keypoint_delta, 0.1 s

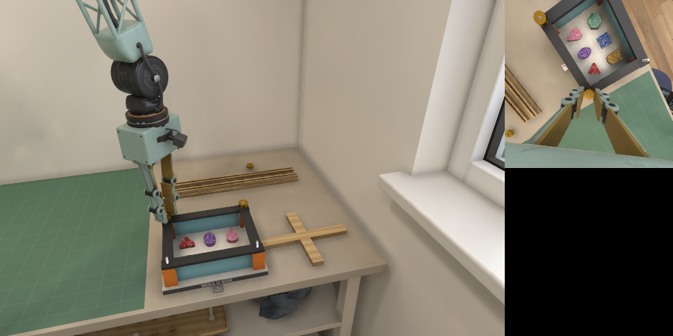R -234 501 696, 0 100 0, -45 0 -89, 26. Base. Camera 1404, -1 48 87, 100 3 0

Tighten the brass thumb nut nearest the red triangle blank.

R500500500494500472506500528 B500500500
